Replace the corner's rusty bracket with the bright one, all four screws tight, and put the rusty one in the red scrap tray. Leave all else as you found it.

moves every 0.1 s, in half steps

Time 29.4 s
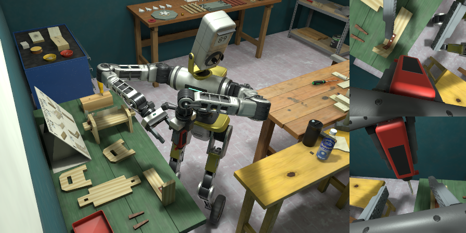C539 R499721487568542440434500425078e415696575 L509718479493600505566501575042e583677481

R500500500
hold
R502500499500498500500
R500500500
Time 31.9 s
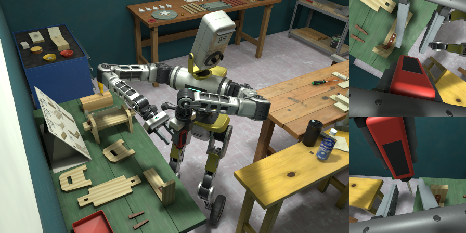C539 R499725486565546440433500426027e417694572 L508718479493600505566500575042e583677481

R447552510521508515482e496490518
R450568499524512521500e502490499 L499502498500496500500
R450576497527512522500e506490490 L489516490500478500500
R450578499527512522500 L476534481500458500500
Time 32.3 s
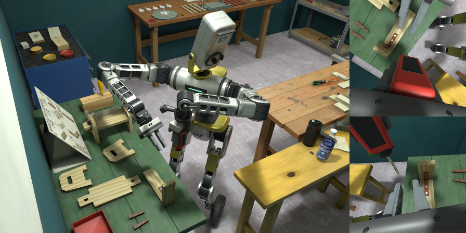C539 R489739486553565446427503432020e417693573 L507720478492600505557500582042e582678481

R450578497527512522500 L471542477500448500500
R450576499527514522500 L471544477500446500500
R451576501527514522500 L471542477500446500500
R448576499527512522500e515494469 L471542477500446500500e473506499
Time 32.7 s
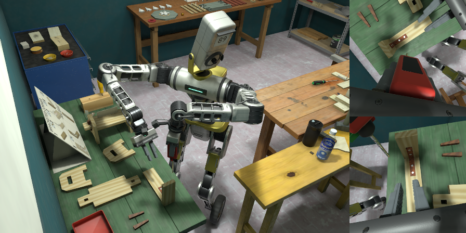C539 R478756486537582456420503440020e419692569 L501730473492600502521500598042e577681480

R448576499527512522500 L471544477500446500500e473506501
R451574501525512522500 L473544476500446500500e471512499
R451574503525512522500 L473546476500448500500e469516500
R452566500524512521500 L473550476500448500500e469516500
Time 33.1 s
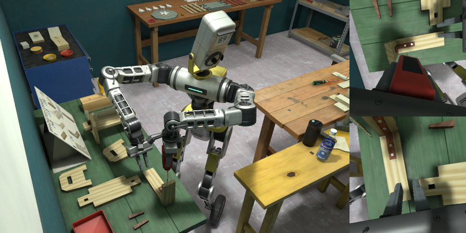C539 R467772486520593470415501447020e423692561 L495740468492600499482500598042e571683480

R469542500516508512500 L476560479500456500500e471522499
L481564484500466500500e479526497
L490542494500480500500
L498512499
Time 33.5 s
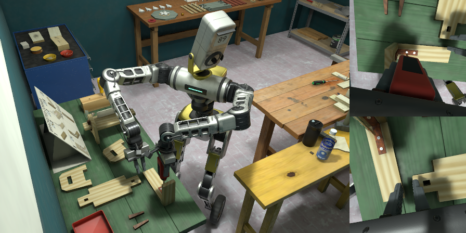C539 R465775486516595474414500449020e424693558 L491751465493600497461500592042e566688480

hold
hold
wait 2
L500506500
L501514502501500502500
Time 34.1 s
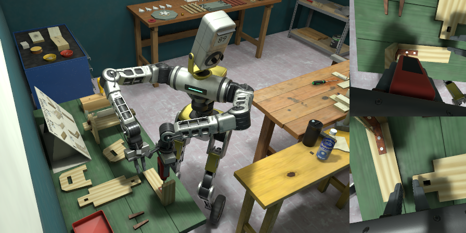C539 R465775486516595474414500449020e424693558 L491751465492600497461500592042e566688479

L501518502
L502514499
L500510500
L500506500
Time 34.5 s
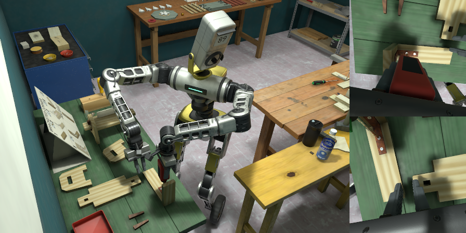C539 R465775486516595474414500449020e424693558 L491754465492600497461499592042e566690479

L500506500
L501508502
L501522502500500500500
L501540502
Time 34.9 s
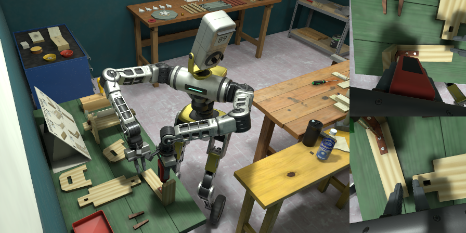C539 R465775486516595473414500449020e424693558 L491755465491600497462500592042e566690479

L500542500
hold
hold
hold
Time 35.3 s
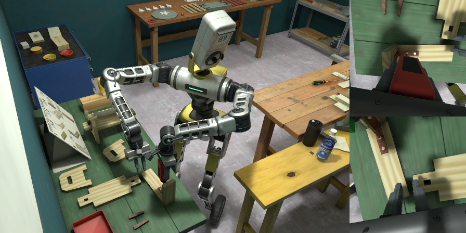C539 R465775486516595473414500449020e424693558 L491755465492600496463500593042e566690479

L502540499
hold
L502536499
L500534500
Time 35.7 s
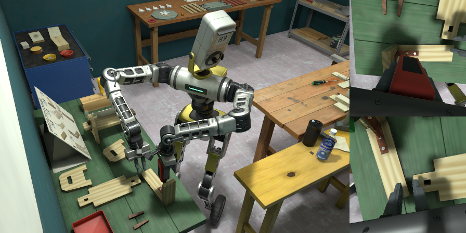C539 R465775486516595473414500449020e424693558 L491755465491600496463500593042e566690479

L499530498
L500528500
L502528499
hold
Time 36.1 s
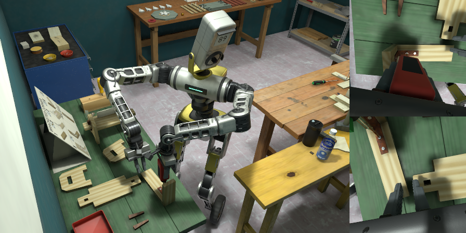C539 R465775486516595473414500449020e424693558 L491754465491600496462500593042e566690479

hold
hold
hold
hold
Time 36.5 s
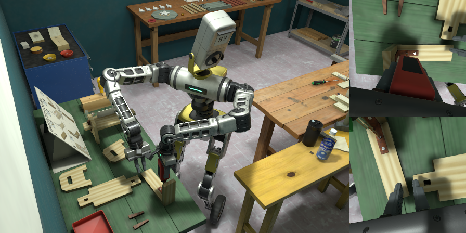C539 R465775486516595473414500449020e424693558 L491754465491600496462500593042e567690479

hold
L499530498
L498526499
L498524499
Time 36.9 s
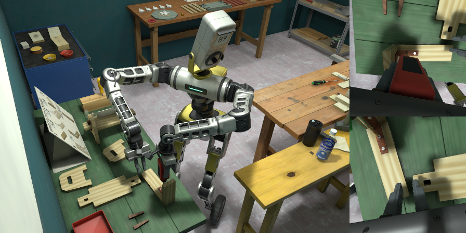C539 R465775486516595473414500449020e424693558 L491754465492600497462500593042e566690479

L500524500
L500522500
L500520500
L500518500
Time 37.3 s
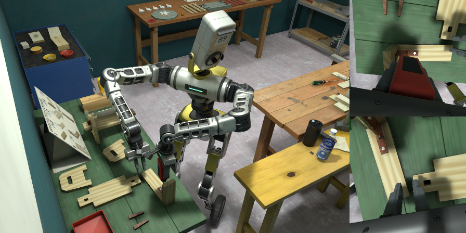C539 R465775486516595473414500449020e424693558 L491753465492600496462500593042e566690479

L500516500
L500516500e498500501
L500514500
L498514499
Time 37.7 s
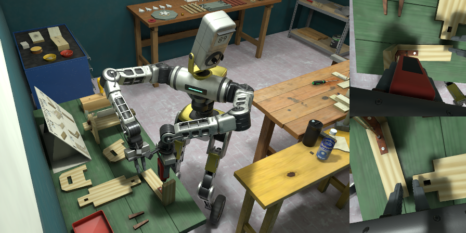C539 R465775486516595473414500449020e424693558 L491753465492600496462500592042e566689479

L498514499
L498512499
hold
hold
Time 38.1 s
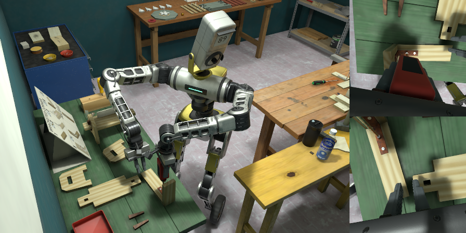C539 R465775486516595473414500449020e424693558 L491752465492600497462500592042e566689479

hold
hold
hold
hold
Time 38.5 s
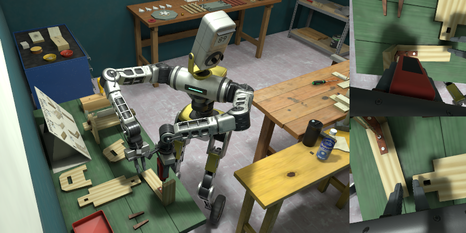C539 R465775486516595473414500449020e424693558 L491752465491600497462500592042e566689479

hold
hold
hold
hold
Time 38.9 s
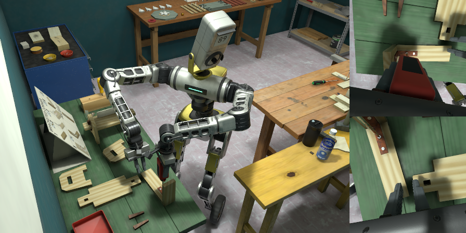C539 R465775486516595473414500449020e424693558 L491752465491600497462500592042e566689479

L502512499
L501508498
L501504498
L499502498
